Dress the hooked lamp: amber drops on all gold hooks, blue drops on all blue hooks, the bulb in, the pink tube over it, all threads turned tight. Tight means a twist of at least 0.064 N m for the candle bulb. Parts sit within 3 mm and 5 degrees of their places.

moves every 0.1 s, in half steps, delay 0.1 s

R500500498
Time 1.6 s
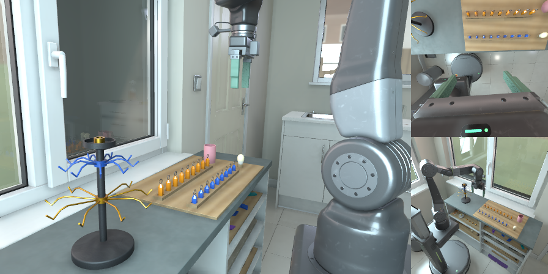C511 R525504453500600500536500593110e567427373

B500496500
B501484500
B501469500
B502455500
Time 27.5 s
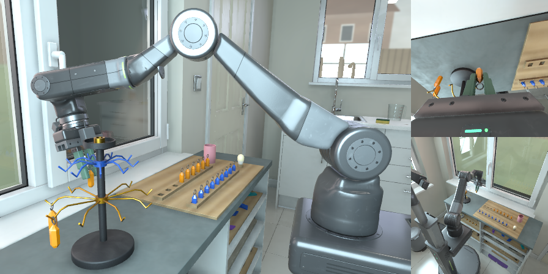C511 R424564422530594484548500587016e493478411

R457502420500502500500
R483512440
R507518465
R513512488
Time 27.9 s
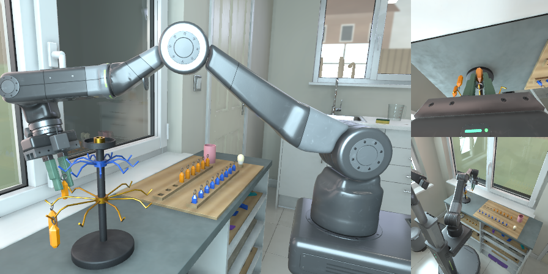C511 R420567408530594484549499587016e490483404

hold
R502498500
R502498500
R504500501
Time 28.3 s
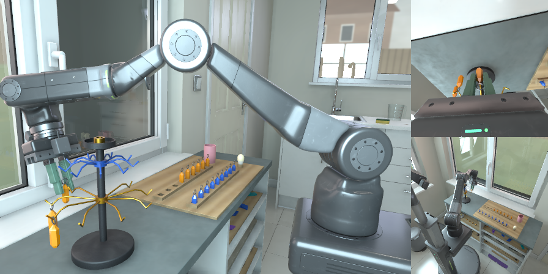C511 R420567408530594484549500587016e490483404

R510506500
R517512495
R518516493
R518516493
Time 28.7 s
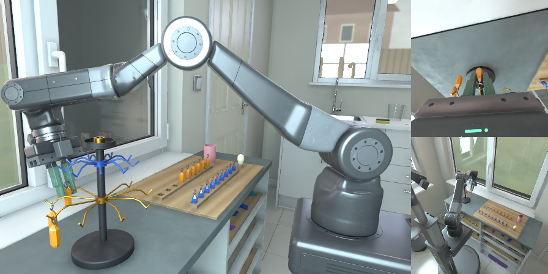C511 R422570407530594484549500587016e491481403

R515514495
R515512495500502500516
R511510494
R509508496
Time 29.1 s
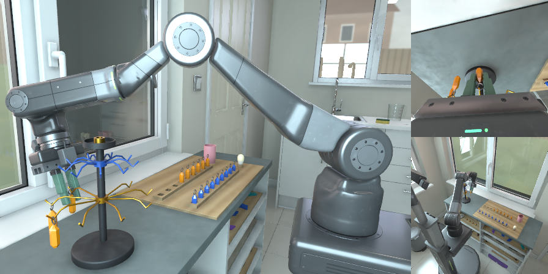C511 R425573406530594483550499587016e492480403

hold
hold
hold
hold
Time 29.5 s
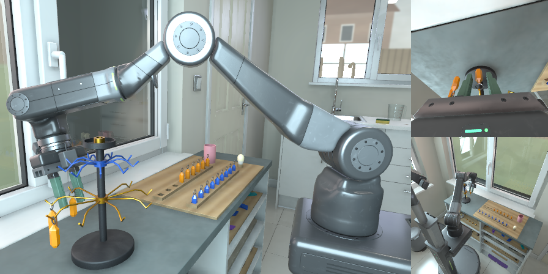C511 R425574405530594483550499587032e492480403

hold
R493480507
R483456515
R473432523
R473422533498498500500
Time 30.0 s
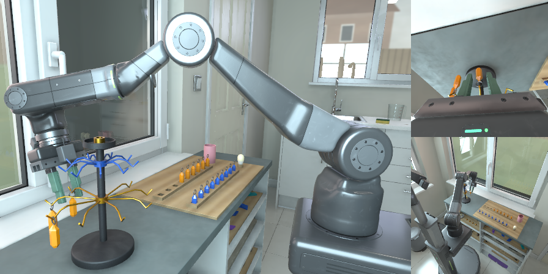C511 R422568407530594483550499587032e492481404

R499440559
R533468582500498500500
R553488592
R559500591500498500500
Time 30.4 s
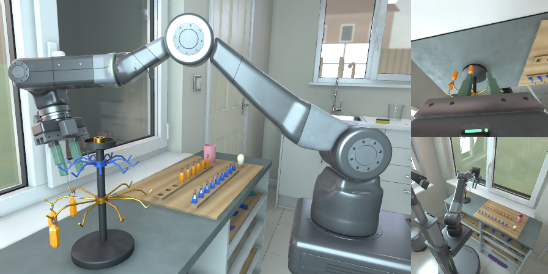C511 R424557421530594483549500587032e495475412

R560506589500496500500
R560508589
R562508588500498500500
R565510586500496500500
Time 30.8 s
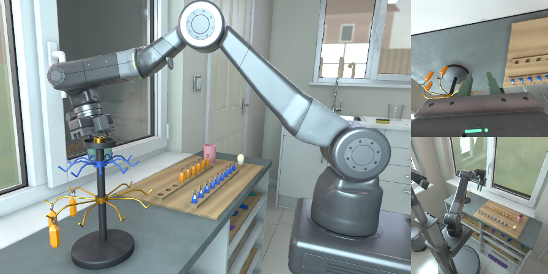C511 R436559441530594483547500588032e501468422

R563510586
R563512586502498500500
R563512586502498500500
R563514586500496500500
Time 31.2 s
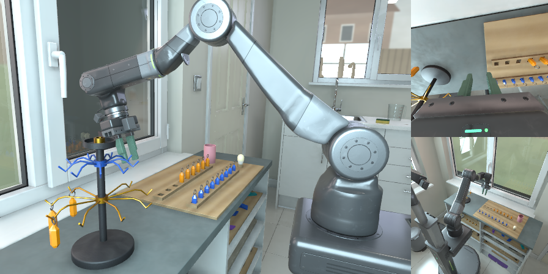C511 R451562462530594484545500589032e507464431

R563514586
R565514586
R565516584502498500500
R563518582502496498500
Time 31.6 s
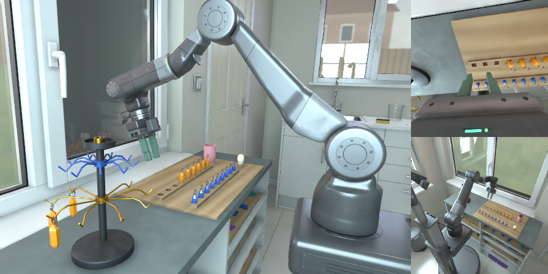C511 R463565478530594484544501590032e512463441

R562522579
R557528570500498500500
R544530545
R529530518
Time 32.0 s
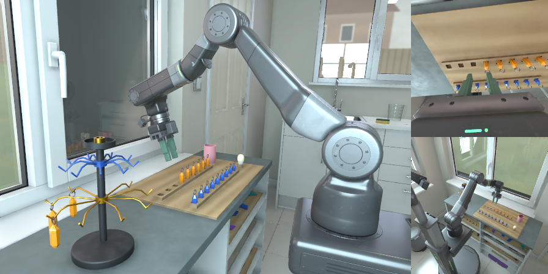C511 R477571495531594485542501591032e515465450

R514520503
hold
hold
hold
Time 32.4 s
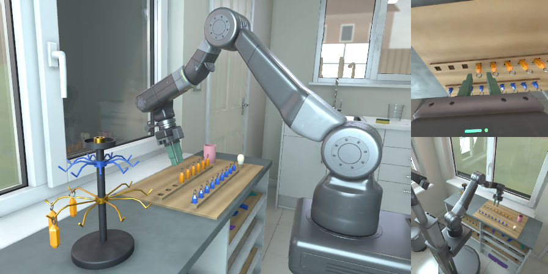C511 R478574496531594485542500591032e515466451

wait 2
R501498496
hold
R501500496
hold
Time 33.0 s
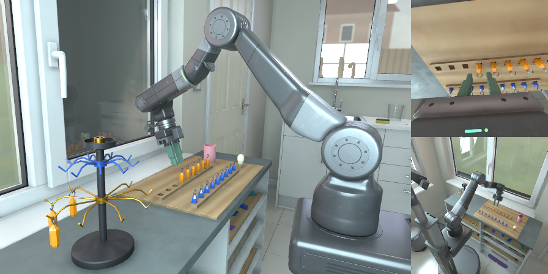C511 R478574496531594485542500591032e515466451

hold
R509524494
R518548489
R520554490
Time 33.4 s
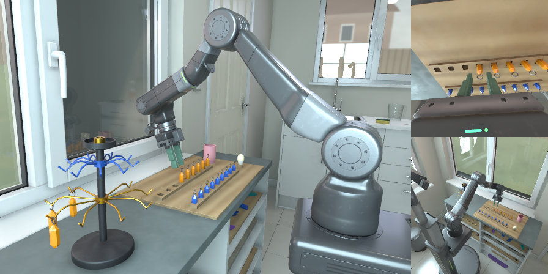C511 R480580494531594485542500591032e514467451

R516544491500500500468
R511526494
R505510497
R502500498
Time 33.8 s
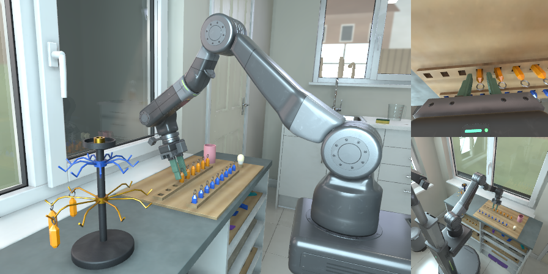C511 R482586494531594485542500591017e512469453

hold
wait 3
R500482498
R499464496
R493442486502504500500
